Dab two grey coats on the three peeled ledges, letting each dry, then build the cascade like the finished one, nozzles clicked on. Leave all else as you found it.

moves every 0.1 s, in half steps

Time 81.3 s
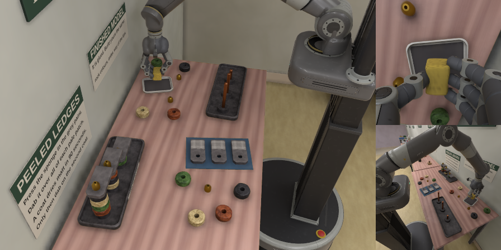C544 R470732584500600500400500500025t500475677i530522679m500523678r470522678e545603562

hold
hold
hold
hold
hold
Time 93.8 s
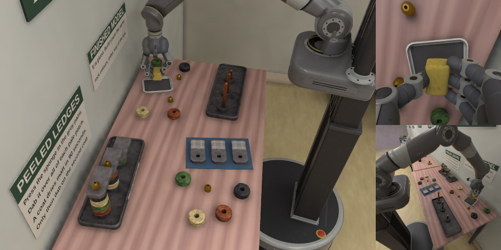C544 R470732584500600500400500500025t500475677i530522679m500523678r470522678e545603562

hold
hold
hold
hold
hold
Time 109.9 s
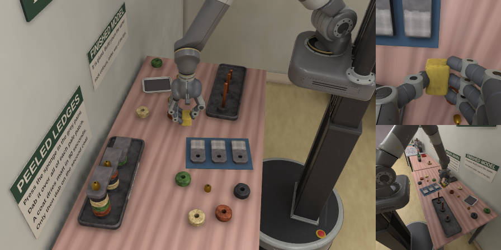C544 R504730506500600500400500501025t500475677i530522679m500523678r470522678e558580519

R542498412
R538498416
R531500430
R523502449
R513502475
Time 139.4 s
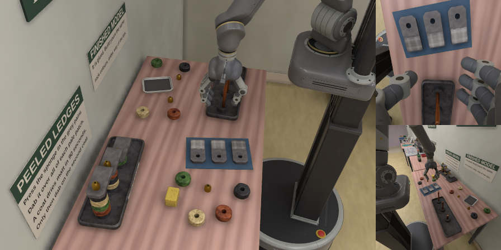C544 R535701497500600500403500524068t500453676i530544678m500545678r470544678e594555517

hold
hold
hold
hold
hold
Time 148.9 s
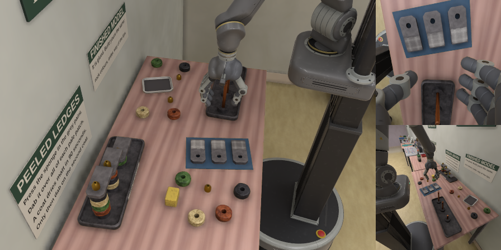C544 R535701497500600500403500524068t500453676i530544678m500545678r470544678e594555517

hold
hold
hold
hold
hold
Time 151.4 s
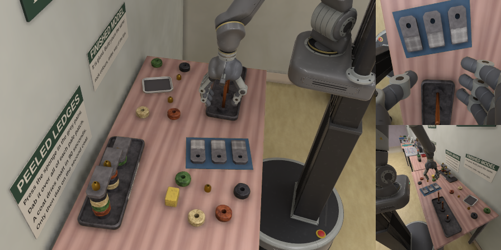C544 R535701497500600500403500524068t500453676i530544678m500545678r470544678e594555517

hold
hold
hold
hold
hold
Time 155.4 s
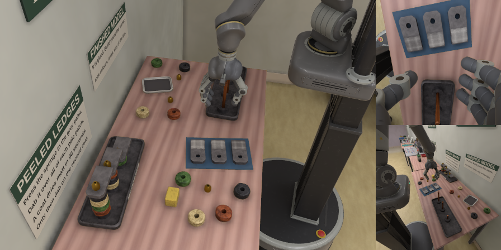C544 R535701497500600500403500524068t500453676i530544678m500545678r470544678e594555517

hold
hold
hold
hold
hold
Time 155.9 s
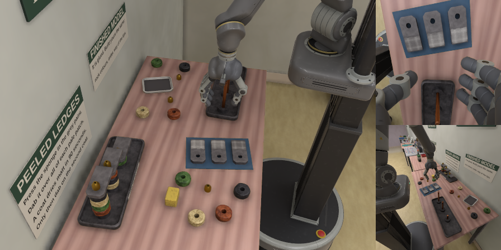C544 R535701497500600500403500524068t500453676i530544678m500545678r470544678e594555517

hold
hold
hold
hold
hold
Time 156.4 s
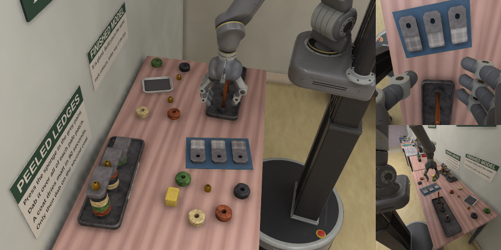C544 R535701497500600500403500524068t500453676i530544678m500545678r470544678e594555517

hold
hold
hold
hold
hold
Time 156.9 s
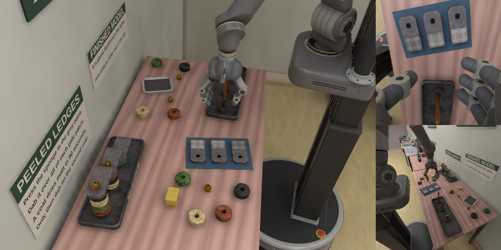C544 R535701497500600500403500524068t500453676i530544678m500545678r470544678e594555517

hold
hold
hold
hold
hold
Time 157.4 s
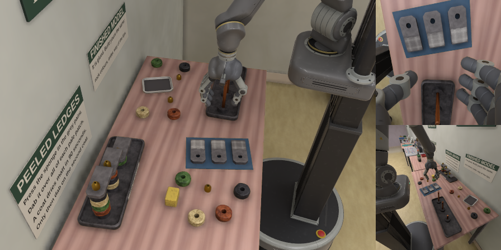C544 R535701497500600500403500524068t500453676i530544678m500545678r470544678e594555517

hold
hold
hold
hold
hold
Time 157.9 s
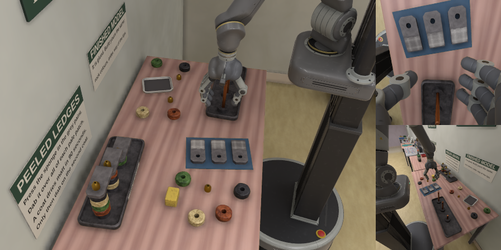C544 R535701497500600500403500524068t500453676i530544678m500545678r470544678e594555517

hold
hold
hold
hold
hold
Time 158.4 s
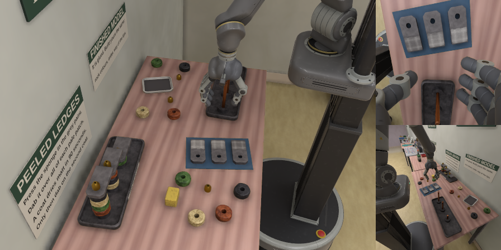C544 R535701497500600500403500524068t500453676i530544678m500545678r470544678e594555517

hold
hold
hold
hold
hold
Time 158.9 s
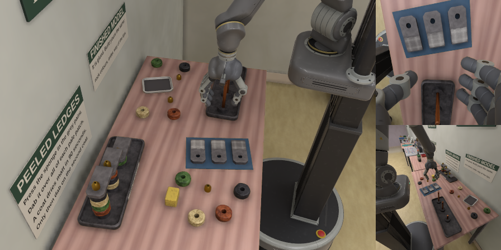C544 R535701497500600500403500524068t500453676i530544678m500545678r470544678e594555517

hold
hold
hold
hold
hold
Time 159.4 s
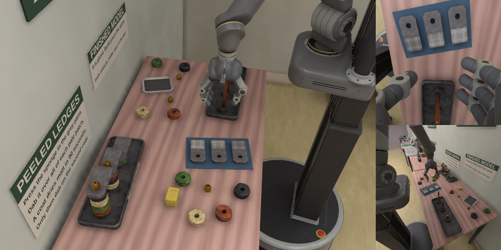C544 R535701497500600500403500524068t500453676i530544678m500545678r470544678e594555517

hold
hold
hold
hold
hold
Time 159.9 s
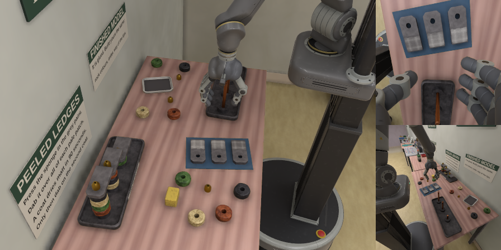C544 R535701497500600500403500524068t500453676i530544678m500545678r470544678e594555517

hold
hold
hold
hold
hold
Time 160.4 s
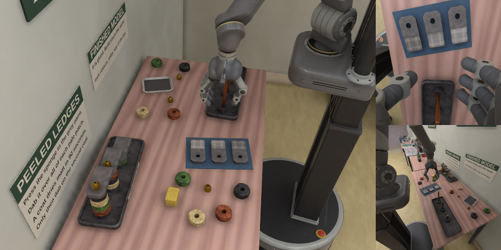C544 R535701497500600500403500524068t500453676i530544678m500545678r470544678e594555517

hold
hold
hold
hold
hold
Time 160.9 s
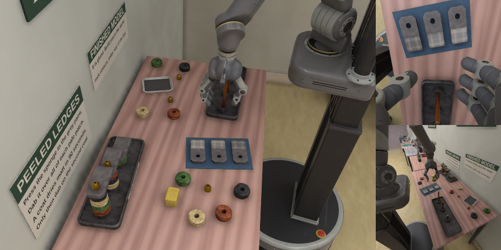C544 R535701497500600500403500524068t500453676i530544678m500545678r470544678e594555517

hold
hold
hold
hold
hold
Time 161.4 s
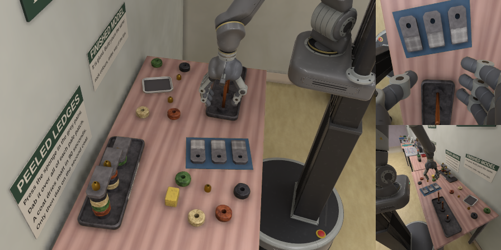C544 R535701497500600500403500524068t500453676i530544678m500545678r470544678e594555517

hold
hold
hold
hold
hold
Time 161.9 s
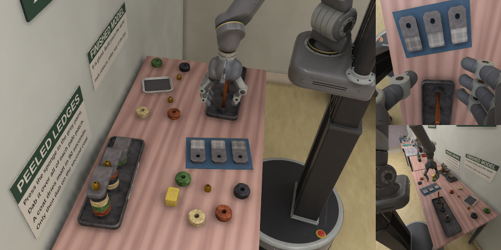C544 R535701497500600500403500524068t500453676i530544678m500545678r470544678e594555517

hold
hold
hold
hold
hold
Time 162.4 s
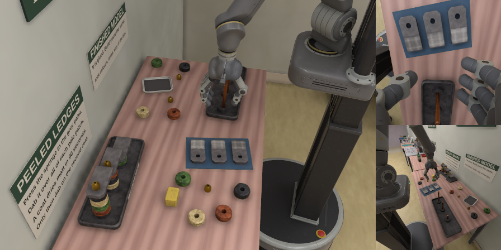C544 R535701497500600500403500524068t500453676i530544678m500545678r470544678e594555517

hold
hold
hold
hold
hold
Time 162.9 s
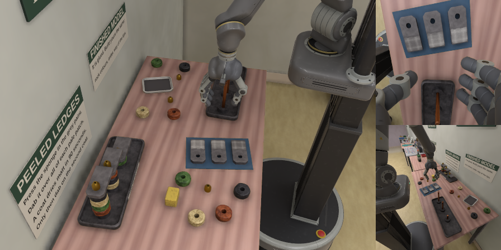C544 R535701497500600500403500524068t500453676i530544678m500545678r470544678e594555517

hold
hold
hold
hold
hold
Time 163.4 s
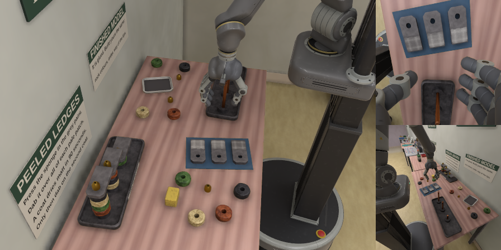C544 R535701497500600500403500524068t500453676i530544678m500545678r470544678e594555517

hold
hold
hold
hold
hold
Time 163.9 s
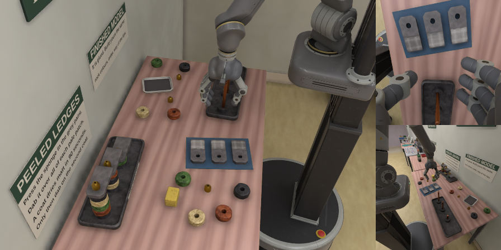C544 R535701497500600500403500524068t500453676i530544678m500545678r470544678e594555517

hold
hold
hold
hold
hold
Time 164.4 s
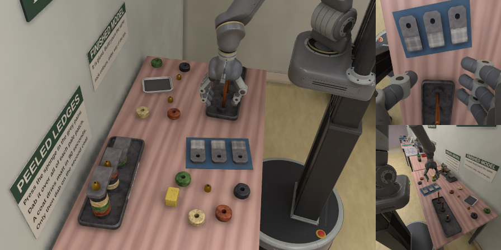C544 R535701497500600500403500524068t500453676i530544678m500545678r470544678e594555517

hold
hold
hold
hold
hold
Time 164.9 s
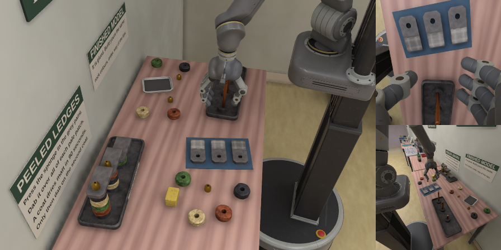C544 R535701497500600500403500524068t500453676i530544678m500545678r470544678e594555517

hold
hold
hold
hold
hold
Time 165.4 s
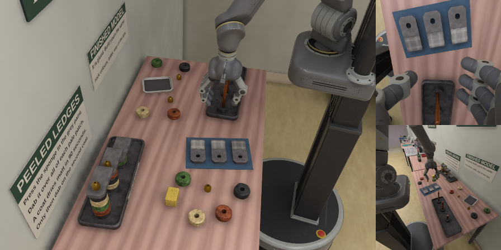C544 R535701497500600500403500524068t500453676i530544678m500545678r470544678e594555517

hold
hold
hold
hold
hold
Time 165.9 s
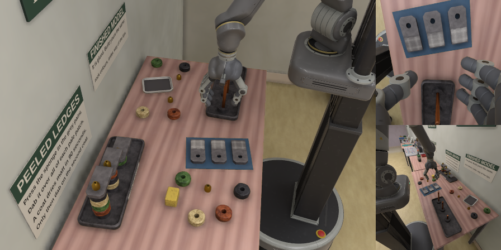C544 R535701497500600500403500524068t500453676i530544678m500545678r470544678e594555517

hold
hold
hold
hold
hold
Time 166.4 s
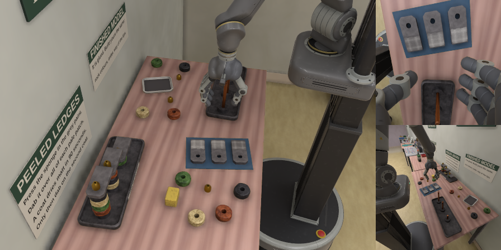C544 R535701497500600500403500524068t500453676i530544678m500545678r470544678e594555517

hold
hold
hold
hold
hold
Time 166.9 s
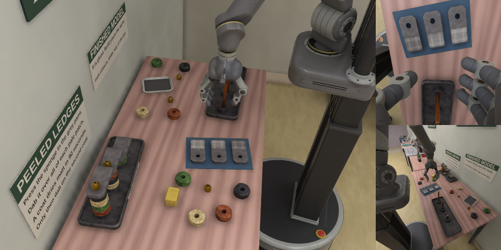C544 R535701497500600500403500524068t500453676i530544678m500545678r470544678e594555517

hold
hold
hold
hold
hold
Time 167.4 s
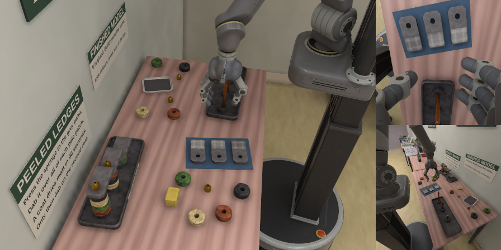C544 R535701497500600500403500524068t500453676i530544678m500545678r470544678e594555517

hold
hold
hold
hold
hold
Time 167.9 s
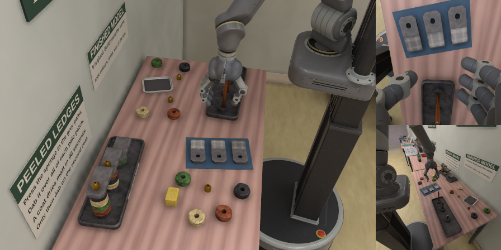C544 R535701497500600500403500524068t500453676i530544678m500545678r470544678e594555517

hold
hold
hold
hold
hold
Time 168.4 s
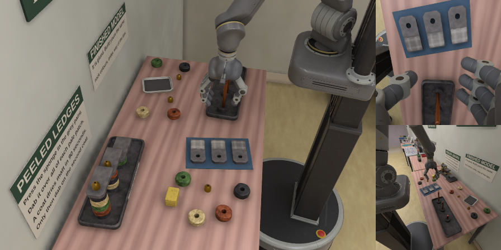C544 R535701497500600500403500524068t500453676i530544678m500545678r470544678e594555517

hold
hold
hold
hold
hold
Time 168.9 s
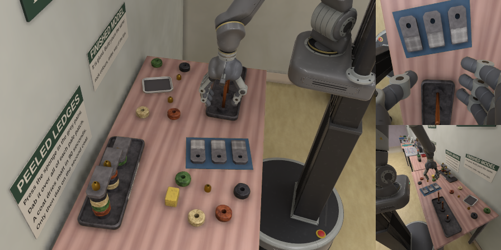C544 R535701497500600500403500524068t500453676i530544678m500545678r470544678e594555517

hold
hold
hold
hold
hold
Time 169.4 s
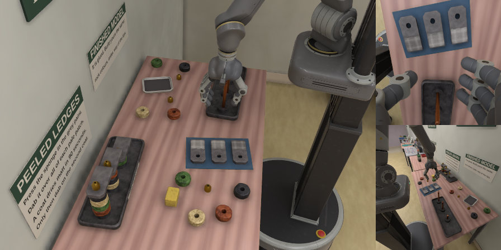C544 R535701497500600500403500524068t500453676i530544678m500545678r470544678e594555517

hold
hold
hold
hold
hold
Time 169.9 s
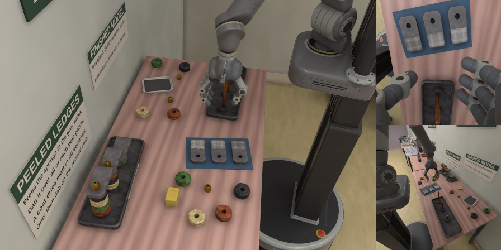C544 R535701497500600500403500524068t500453676i530544678m500545678r470544678e594555517

hold
hold
hold
hold
hold
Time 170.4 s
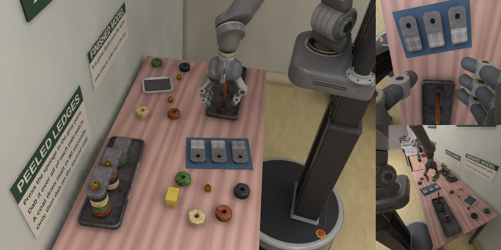C544 R535701497500600500403500524068t500453676i530544678m500545678r470544678e594555517

hold
hold
hold
hold
hold
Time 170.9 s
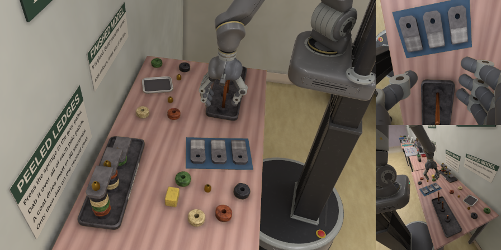C544 R535701497500600500403500524068t500453676i530544678m500545678r470544678e594555517

hold
hold
hold
hold
hold
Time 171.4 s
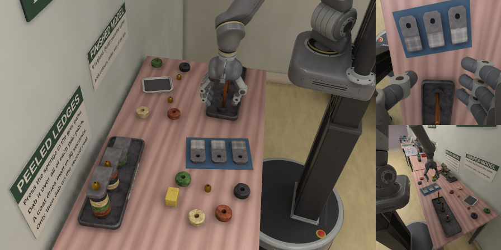C544 R535701497500600500403500524068t500453676i530544678m500545678r470544678e594555517

hold
hold
hold
hold
hold
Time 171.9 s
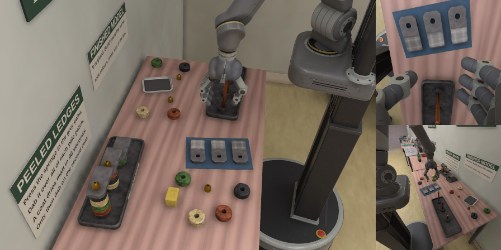C544 R535701497500600500403500524068t500453676i530544678m500545678r470544678e594555517

hold
hold
hold
hold
hold
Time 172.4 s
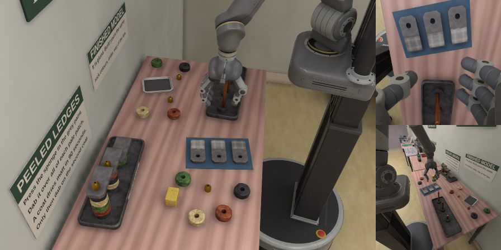C544 R535701497500600500403500524068t500453676i530544678m500545678r470544678e594555517

hold
hold
hold
hold
hold
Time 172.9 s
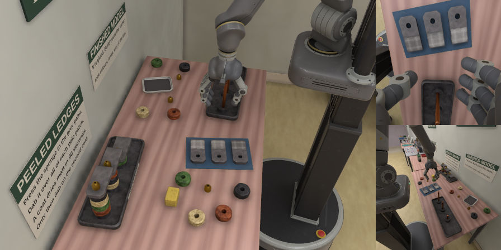C544 R535701497500600500403500524068t500453676i530544678m500545678r470544678e594555517

hold
hold
hold
hold
hold
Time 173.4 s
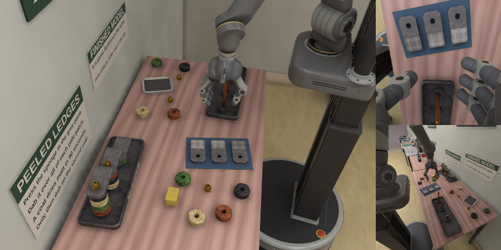C544 R535701497500600500403500524068t500453676i530544678m500545678r470544678e594555517

hold
hold
hold
hold
hold
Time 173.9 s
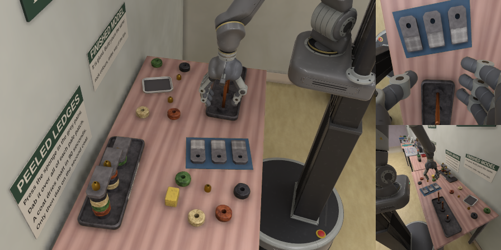C544 R535701497500600500403500524068t500453676i530544678m500545678r470544678e594555517

hold
hold
hold
hold
hold
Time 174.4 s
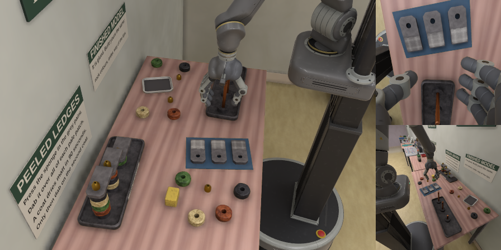C544 R535701497500600500403500524068t500453676i530544678m500545678r470544678e594555517

hold
hold
hold
hold
hold
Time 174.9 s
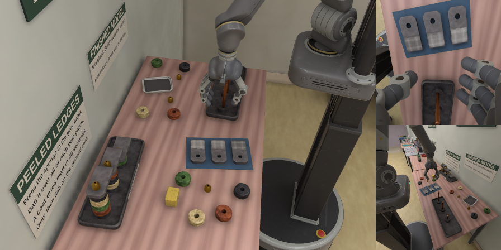C544 R535701497500600500403500524068t500453676i530544678m500545678r470544678e594555517

hold
hold
hold
hold
hold
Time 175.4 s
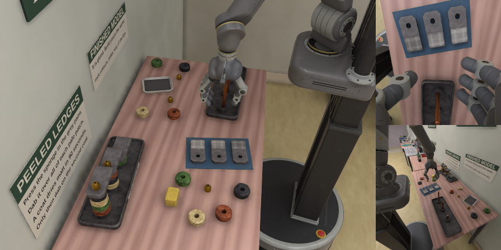C544 R535701497500600500403500524068t500453676i530544678m500545678r470544678e594555517

hold
hold
hold
hold
hold
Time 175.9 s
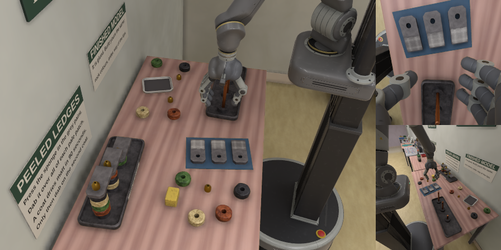C544 R535701497500600500403500524068t500453676i530544678m500545678r470544678e594555517

hold
hold
hold
hold
hold
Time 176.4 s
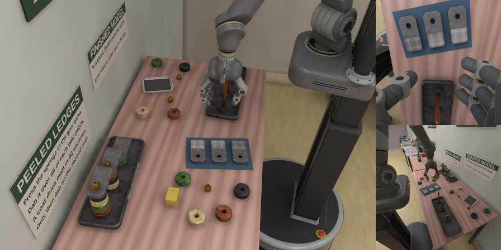C544 R535701497500600500403500524068t500453676i530544678m500545678r470544678e594555517

hold
hold
hold
hold
hold
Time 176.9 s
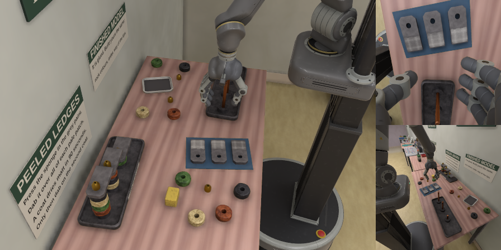C544 R535701497500600500403500524068t500453676i530544678m500545678r470544678e594555517

hold
hold
hold
hold
hold
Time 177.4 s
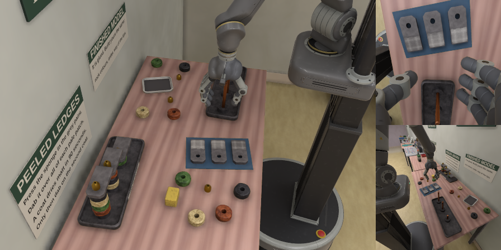C544 R535701497500600500403500524068t500453676i530544678m500545678r470544678e594555517

hold
hold
hold
hold
hold
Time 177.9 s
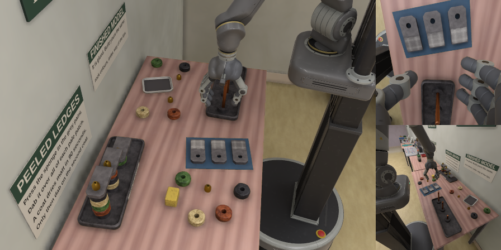C544 R535701497500600500403500524068t500453676i530544678m500545678r470544678e594555517

hold
hold
hold
hold
hold
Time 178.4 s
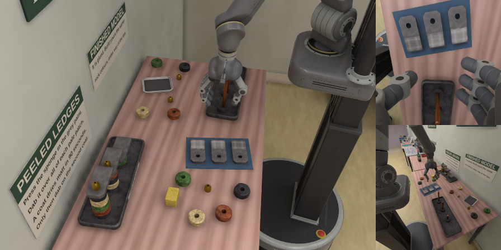C544 R535701497500600500403500524068t500453676i530544678m500545678r470544678e594555517

hold
hold
hold
hold
hold
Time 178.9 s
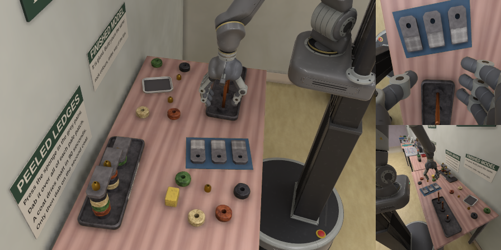C544 R535701497500600500403500524068t500453676i530544678m500545678r470544678e594555517

hold
hold
hold
hold
hold
